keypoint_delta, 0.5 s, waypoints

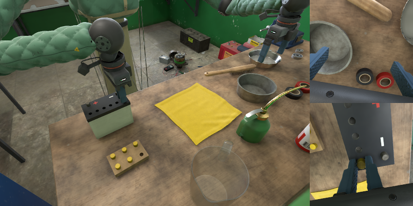R -131 387 432, 0 100 0, -53 0 85, 15. L 459 375 642, 0 100 0, 88 0 48, 110. Base. Camera 1396, -3 70 71, 100 5 0

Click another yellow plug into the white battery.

R501480496507500489493500510 L500500500 B500500500
